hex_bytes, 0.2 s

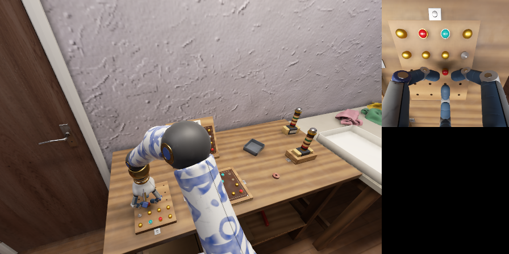R -186 682 419, 1 100 -1, -98 1 22, 25, tips 0 -20 132, 18 10 133, -17 10 132. Base. Camera 729, 0 57 82, 100 0 0

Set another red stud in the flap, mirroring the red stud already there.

801803842800800800D3C800800800800800800800800800800800800
